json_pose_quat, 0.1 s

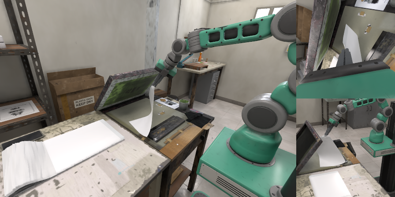R 579 -19 1061, 55 2 -83, -68 -57 -46, 2. Camera 71 598 1313, 61 -68 -40, -73 -68 5
{"arm": {"position": [0.579, -0.019, 1.061], "rotation": [0.141, -0.849, 0.442, -0.251], "gripper": 0.002}}

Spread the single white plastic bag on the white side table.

{"arm": {"position": [0.559, 0.020, 1.107], "rotation": [0.154, -0.846, 0.445, -0.249], "gripper": 0.004}}
